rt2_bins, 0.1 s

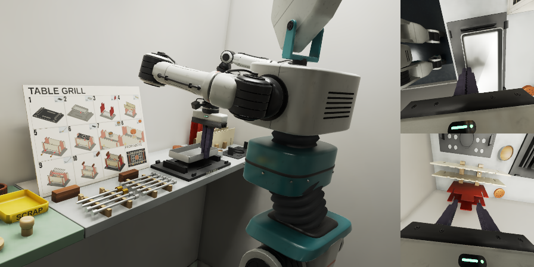R 670 -285 197, 27 5 -96, -19 98 0, 58. L 396 -4 64, 0 -1 -100, 98 19 0, 2. Base. Camera -397 847 397, 68 -70 -21, -69 -71 12

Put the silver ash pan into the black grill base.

0 128 128 128 128 128 128 139 129 128 124 129 128 129 255 128 128 128
